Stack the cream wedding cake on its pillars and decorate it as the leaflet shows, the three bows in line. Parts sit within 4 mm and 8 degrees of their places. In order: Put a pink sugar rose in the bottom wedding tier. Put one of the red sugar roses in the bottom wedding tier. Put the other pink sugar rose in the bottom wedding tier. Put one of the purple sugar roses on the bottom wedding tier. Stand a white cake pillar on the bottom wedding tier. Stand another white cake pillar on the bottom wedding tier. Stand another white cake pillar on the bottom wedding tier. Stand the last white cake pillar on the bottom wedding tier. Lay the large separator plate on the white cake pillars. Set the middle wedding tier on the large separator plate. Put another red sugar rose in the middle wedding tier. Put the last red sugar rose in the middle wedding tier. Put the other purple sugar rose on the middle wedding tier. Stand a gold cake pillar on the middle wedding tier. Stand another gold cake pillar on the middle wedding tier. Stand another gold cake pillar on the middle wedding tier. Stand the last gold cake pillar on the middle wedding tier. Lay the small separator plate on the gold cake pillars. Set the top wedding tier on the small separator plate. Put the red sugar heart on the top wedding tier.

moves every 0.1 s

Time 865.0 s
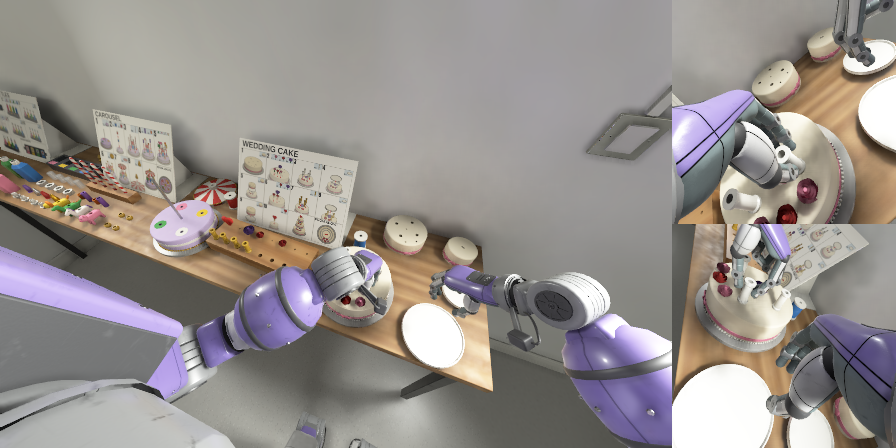C548 R567630299499600500444499583038t515521624i524573625m506573625r490540566e603588211 L522633312504600498447501415017t515471624i524440626m506438625r490457556e440606265 E520548

R509508496500510501500 Lt500503500i499497500m500497500
R510509495500511501500 Lt500508500i499489499m500492500r500501504
R510509495500511501500 Lt500509500i500488499m500489500r500502506
R509508495501511502500 Lt500506500m500492500r500503507
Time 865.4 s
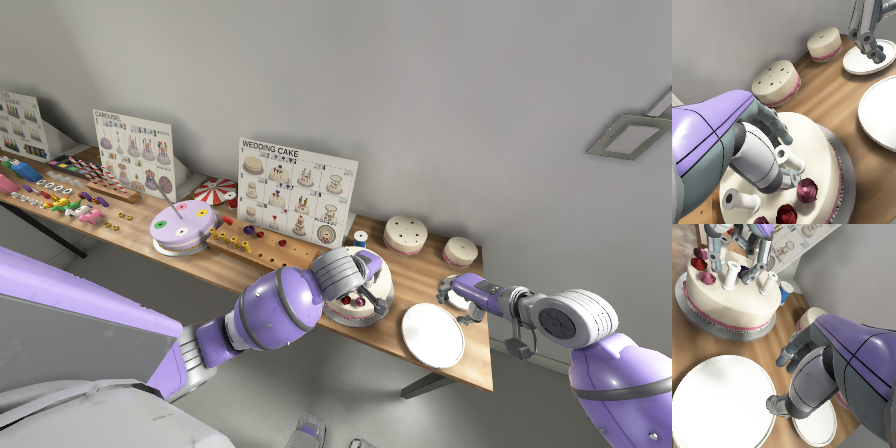C548 R571633297497600500458498591038t515521624i524573625m506573625r490540566e603589205 L522633312504600498447501415035t515479624i523428625m506429625r490459560e440606265 E520548

R509509495500511502500 L500498500r500501505
R510509495500511501500 L500490500r500500504
R510509496500511501500 L500482500
R510509496500511501500 L501479500500498500500
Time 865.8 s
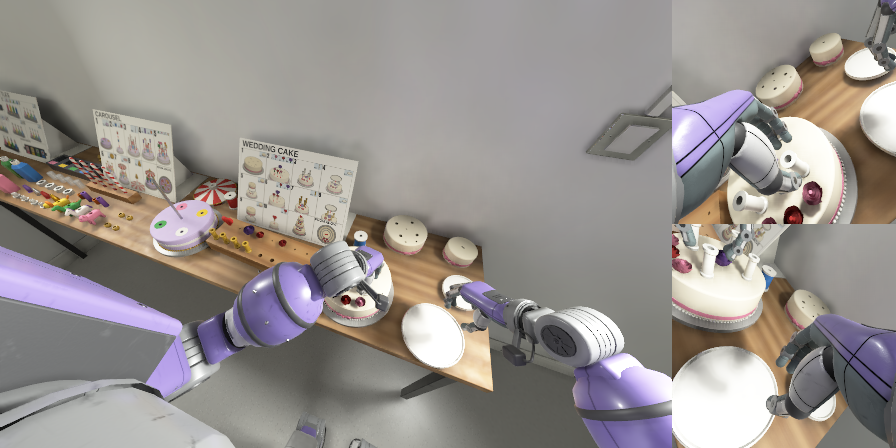C548 R575637295494600501474497597038t515521624i524573625m506573625r490540566e601590200 L522628312504600498447501415039t515480624i524426625m506427625r490460565e441606266 E520548

R510509495500510501500 L501481499500496500500r500500501
R510509495500510501500 L503487497500495499500
R509509495500511501500 L506495494500494499500e509503498
R509509495500511501500 L514505486500491499500e516506490
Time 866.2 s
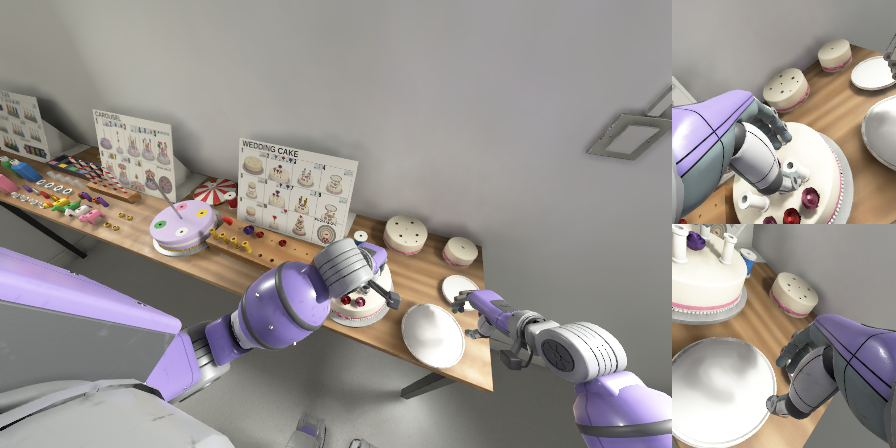C548 R579641293492600502490497599038t515521624i524573625m506573625r490540566e598591195 L524624310506600499455502411039t515480624i524426625m506427625r490460566e445607266 E520548

R510509495500511501500 L522513479500487499500e524508482
R510508495500511501500 L527520473500485499500e524506484
R510509495500511501500 L529526471500484499500e525506481
R510509495500510501500 L525529475501483498500e525506475
